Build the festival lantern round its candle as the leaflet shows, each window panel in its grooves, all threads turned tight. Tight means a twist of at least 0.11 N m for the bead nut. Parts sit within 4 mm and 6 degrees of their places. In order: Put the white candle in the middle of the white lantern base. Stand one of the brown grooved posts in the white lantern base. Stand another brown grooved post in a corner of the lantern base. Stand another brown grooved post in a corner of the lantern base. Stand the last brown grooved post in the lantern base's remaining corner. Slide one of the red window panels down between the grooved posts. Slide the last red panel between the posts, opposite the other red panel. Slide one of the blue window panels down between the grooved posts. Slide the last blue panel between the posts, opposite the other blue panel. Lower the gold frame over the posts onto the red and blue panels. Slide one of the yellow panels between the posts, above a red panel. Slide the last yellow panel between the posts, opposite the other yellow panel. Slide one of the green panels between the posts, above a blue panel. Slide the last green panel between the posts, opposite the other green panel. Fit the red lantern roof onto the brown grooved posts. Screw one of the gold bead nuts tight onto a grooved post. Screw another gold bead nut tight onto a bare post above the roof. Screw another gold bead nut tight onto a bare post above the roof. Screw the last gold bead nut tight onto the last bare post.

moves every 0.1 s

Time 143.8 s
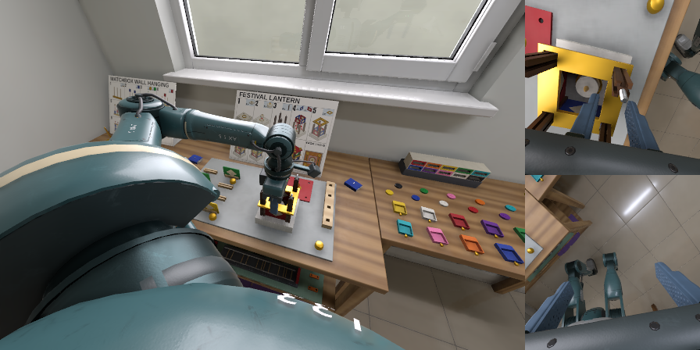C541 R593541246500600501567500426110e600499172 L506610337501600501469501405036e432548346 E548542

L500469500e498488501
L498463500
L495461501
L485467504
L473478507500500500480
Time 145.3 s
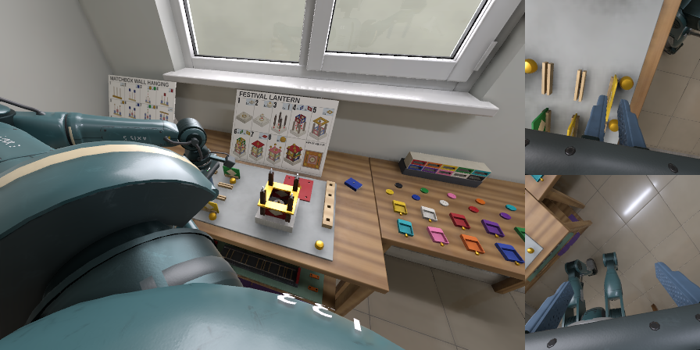C541 R593541246500600501567500426110e600499172 L453614349501600500469501405016e393536309 E548542

L491506502
hold
hold
hold
hold
L501505500
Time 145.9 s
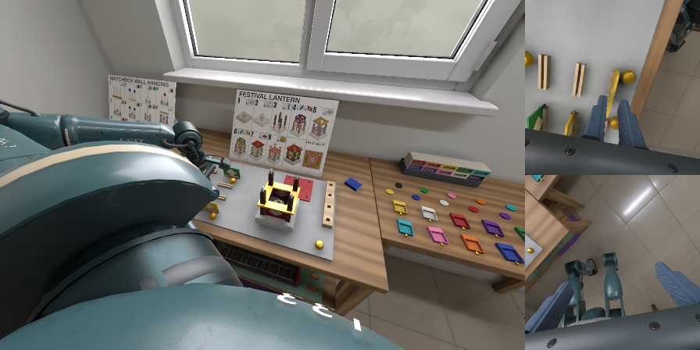C541 R593541246500600501567500426110e600499172 L450615349501600501469501405016e392535308 E548542

L500510500
L500515500500500501500
L500517500e503505507
L500513500
L500507501501500499484
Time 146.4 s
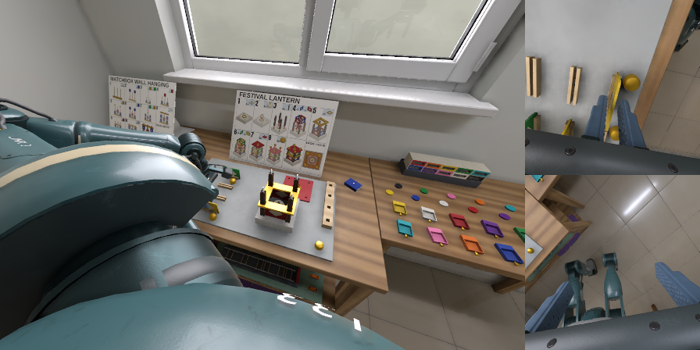C541 R593541246500600501567500426110e600499172 L451624350500600501469501405016e394537311 E548542

L500503500
L500501500500500500500
hold
hold
L500497500
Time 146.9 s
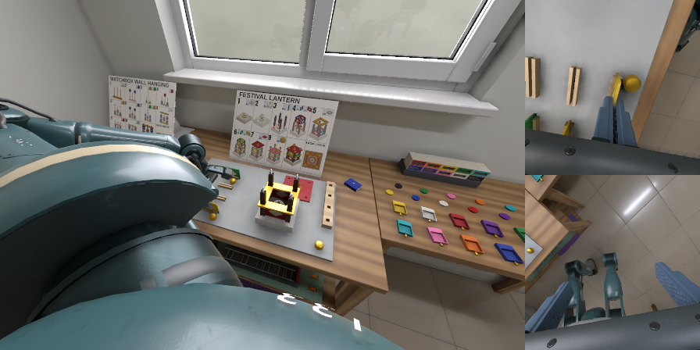C541 R593541246500600501567500426110e600499172 L451624350500600501469501405002e394537312 E548542

L500492500
L500483500
L501476500
L506472501
L514470501
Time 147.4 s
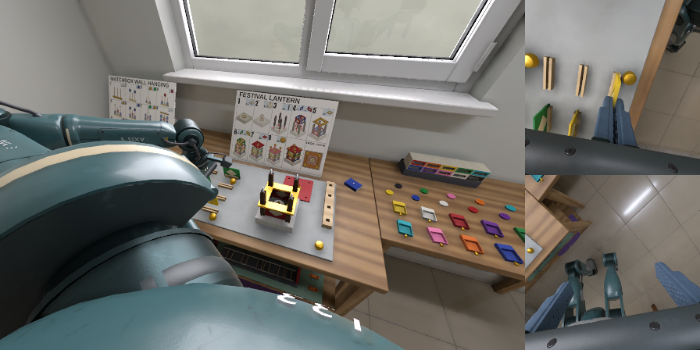C541 R593541246500600501567500426110e600499172 L452612350501600501469501405002e392536309 E548542

L528469503
L540469505
L548469505
L552469505
L553469506
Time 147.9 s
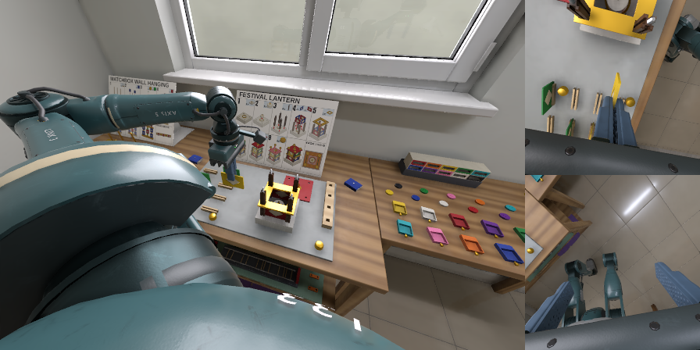C541 R593541246500600501567500426110e600499172 L477595352500600501469501405002e403540326 E548542

L553469507
L554471506
Re500500500 L553474506500500500500e552500535
L550481505
L544488505
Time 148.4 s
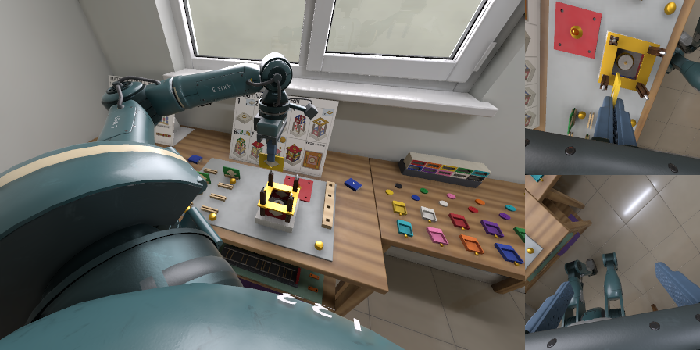C541 R593541246500600501567500426110e600499172 L502581355500600500469500405002e429541346 E548542

L532497503
L519503502
L509508501
L503511500
L500508500
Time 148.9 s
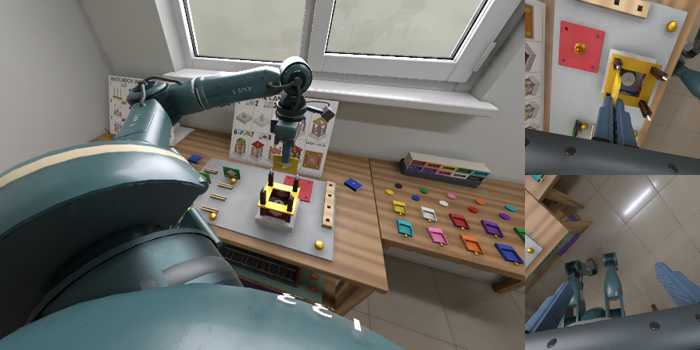C541 R593541246500600501567500426110e600499172 L513584356500600501469501405002e439542349 E548542

hold
hold
hold
L499502500
L499505500
L500506500
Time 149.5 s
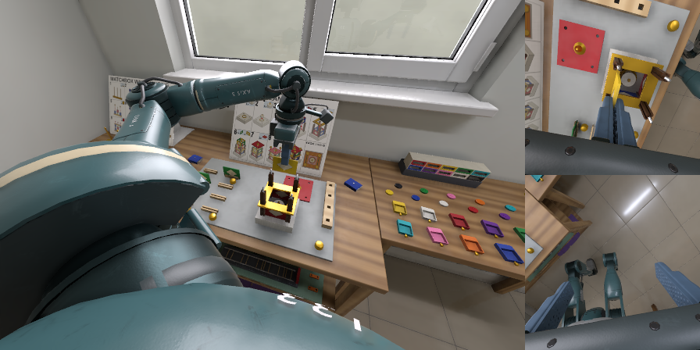C541 R593541246500600501567500426110e600499172 L512585356500600501469501405002e438542349 E548542

L500505500
L500505500
L500506500
L500506500
L500506500
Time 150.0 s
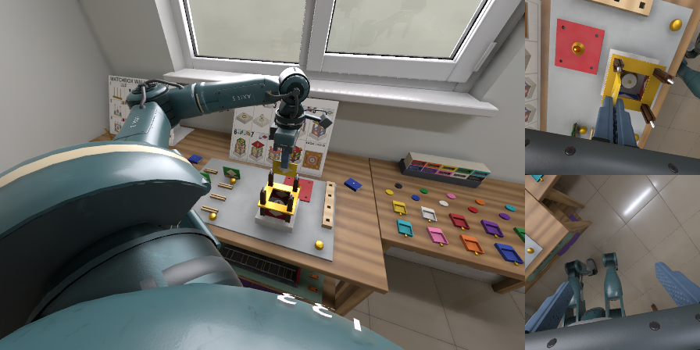C541 R593541246500600501567500426110e600499172 L512588356500600501469501405002e438543349 E548542

L500505500
L500505500
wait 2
L500500500
hold
L500501500
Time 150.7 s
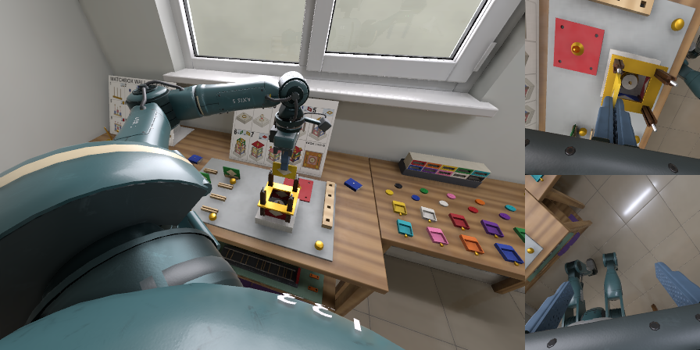C541 R593541246500600501567500426110e600499172 L512590357500600501469501405002e438544349 E548542

L500505500
L500510500
L500517500
L500522500
L500520500
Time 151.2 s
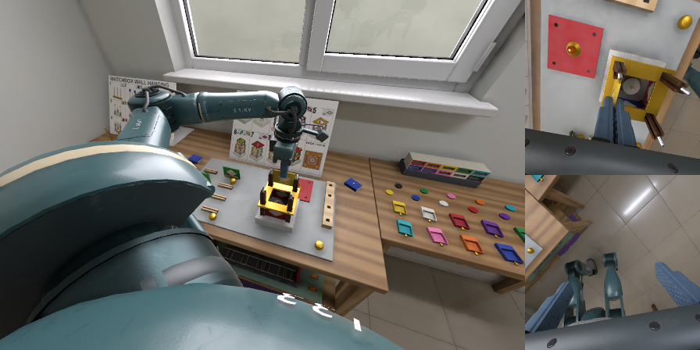C541 R593541246500600501567500426110e600499172 L512598356500600501469501405002e438546349 E548542

L500514500
L500509500
L500504500
hold
L500501500
L500501500499500500500
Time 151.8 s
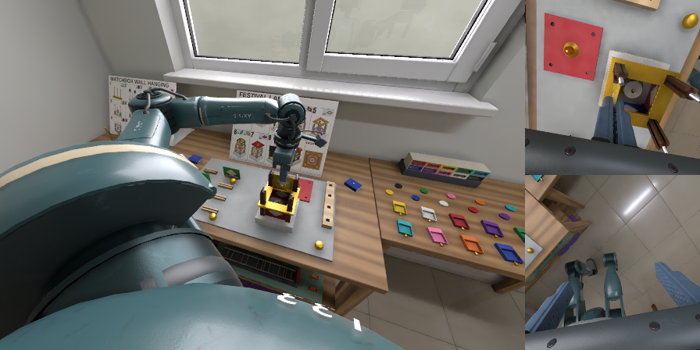C541 R593541246500600501567500426110e600499172 L512602357500600501469501405002e437547349 E548542

hold
hold
L500501500500500500514
hold
hold
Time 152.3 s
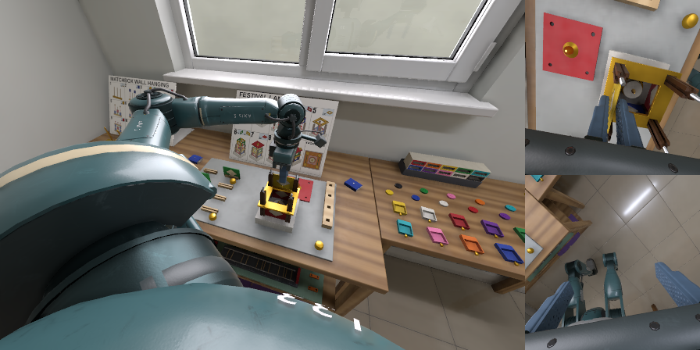C541 R593541246500600501567500426110e600499172 L512602357500600500469500405016e437547349 E548542

hold
hold
hold
L500481500
L499464500
L493468501
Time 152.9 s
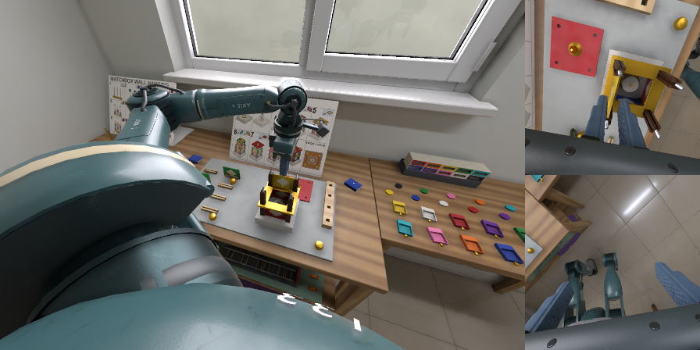C541 R593541246500600501567500426110e600499172 L512592357501600500469500405016e437545349 E548542

L484483503
L469493507
L456498509
L447504510
L444509510
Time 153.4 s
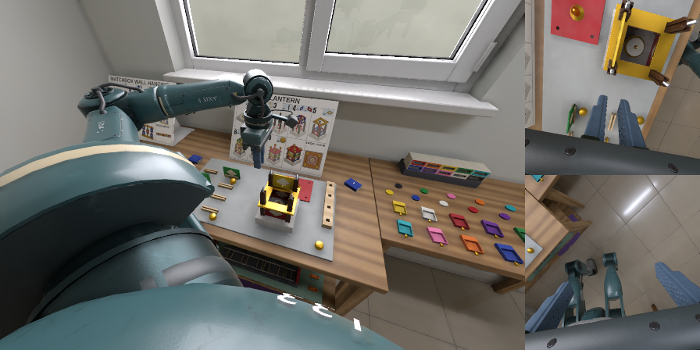C541 R593541246500600501567500426110e600499172 L490591361501600500469500405016e421543341 E548542

L442516511
L442522511
L441526511e466495466
L442527511e472497467
L443527512e477497470
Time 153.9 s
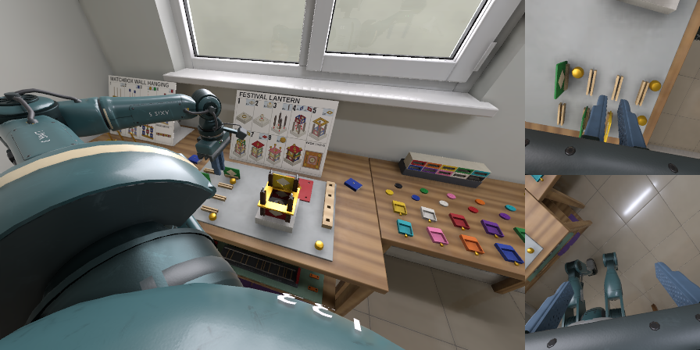C541 R593541246500600501567500426110e600499172 L461602366501600500469500405016e400539322 E548542

L443527511
L446525511
L451523509
L465516507
L479509504
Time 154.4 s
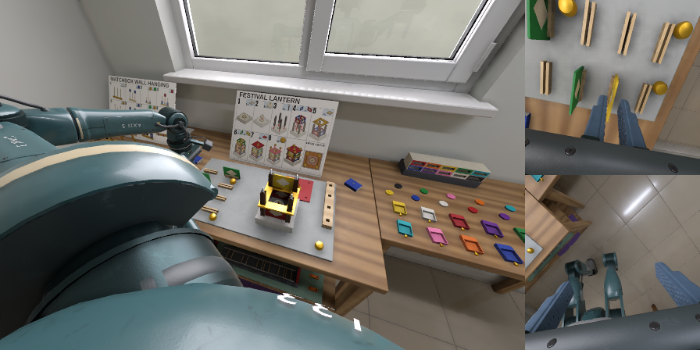C541 R593542246500600501567500426110e600499172 L434615371501600500469500405016e394537312 E548542

L490504502
hold
hold
hold
L500504500
L500509500
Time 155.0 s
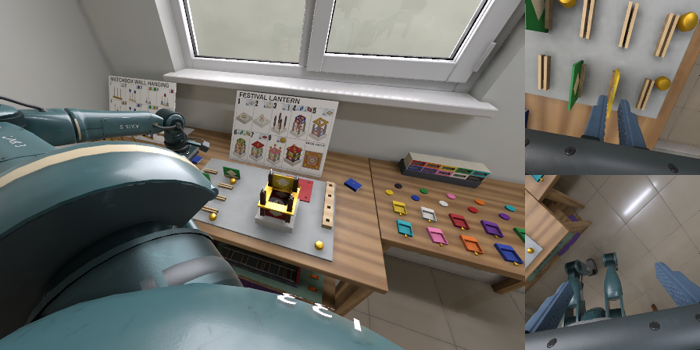C541 R593542246500600501567500426110e600499172 L431616372500600500469500405016e394537311 E548542

L500514500
L500517500
L500513500
L501507500
L500503500
